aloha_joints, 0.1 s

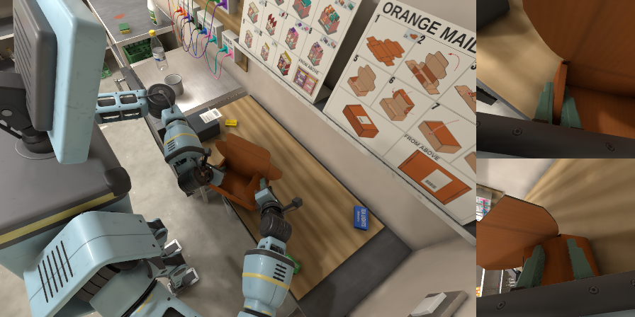R joints 43 63 -40 111 94 -31 21, 503 -228 972, 53 72 -45, 23 -63 -74, 34. L joints 96 -6 -109 99 40 -106 129, 433 -41 921, 68 27 -68, 36 -93 -1, 9. Torso joints 480. Base. Camera 194 -477 1713, 34 45 -83, 79 -61 -1
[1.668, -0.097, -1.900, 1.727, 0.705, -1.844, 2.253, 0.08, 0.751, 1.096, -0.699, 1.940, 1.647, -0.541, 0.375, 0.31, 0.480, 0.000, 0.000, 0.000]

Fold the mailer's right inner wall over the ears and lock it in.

[1.665, -0.106, -1.913, 1.716, 0.691, -1.847, 2.263, 0.04, 0.823, 1.105, -0.769, 2.008, 1.322, -0.597, 0.562, 0.28, 0.480, 0.000, 0.000, 0.000]
